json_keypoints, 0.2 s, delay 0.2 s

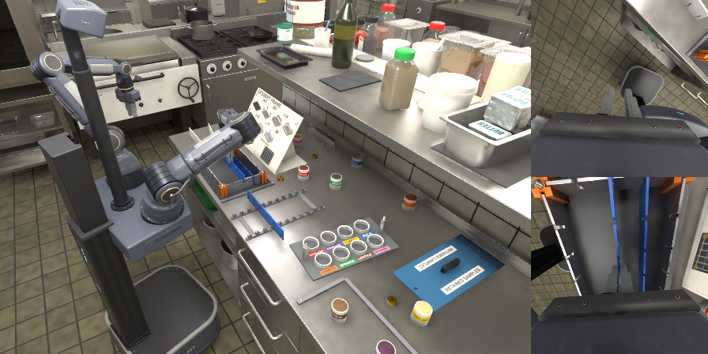R 485 -32 86, 0 0 -100, 97 -25 0, 3. L 260 400 250, 0 0 -100, 30 -96 0, 18. Base. Camera -381 -1156 1009, 57 58 -59, 71 -70 0
{"right": {"points": [485.2, -31.6, 205.7, 473.9, -29.1, 85.7, 496.1, -34.9, 85.7]}, "left": {"points": [259.6, 400.2, 370.1, 265.4, 381.3, 250.2, 254.1, 418.0, 250.1]}, "base": [0.0, 0.0, 0.000]}

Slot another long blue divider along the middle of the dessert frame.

{"right": {"points": [485.6, -31.9, 195.8, 475.9, -29.5, 75.8, 495.3, -34.5, 75.8]}}
